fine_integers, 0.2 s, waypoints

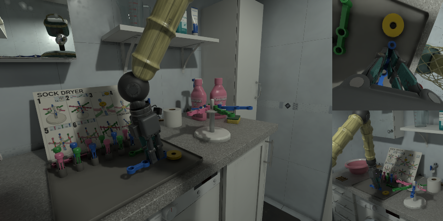R 716 -76 53, -1 -23 -97, -100 8 -1, 11. Base. Camera 326 224 307, 71 -66 -22, -69 -72 -5
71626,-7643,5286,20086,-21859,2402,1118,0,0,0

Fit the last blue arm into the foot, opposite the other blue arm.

72129,-9602,10199,20179,-21881,2433,35,11,2,0
